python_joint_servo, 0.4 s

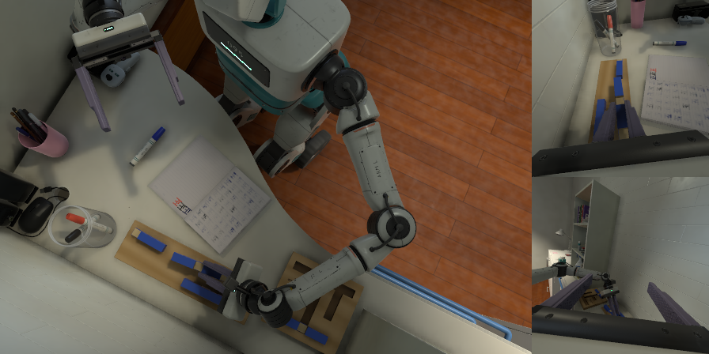R joints 66 21 -18 129 -106 74 16, 396 22 433, 39 92 -9, 92 -39 7, 128. L joints 78 65 -80 81 -56 63 -62, 558 280 68, 26 -66 -71, -93 -37 0, 21. Torso joints 213. Base. Camera 429 350 1104, -14 -12 -98, -69 72 1
right.servo_j([1.160, 0.367, -0.313, 2.254, -1.856, 1.299, 0.283])
right.gripper.move(0.128)
left.servo_j([1.369, 1.131, -1.400, 1.420, -0.978, 1.103, -1.079])
left.gripper.move(0.021)
torso.move(0.213)
base.move(0.000, 0.000, 0.000)

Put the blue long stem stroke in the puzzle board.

left.servo_j([1.351, 1.378, -1.411, 1.681, -1.077, 0.910, -0.815])
left.gripper.move(0.000)
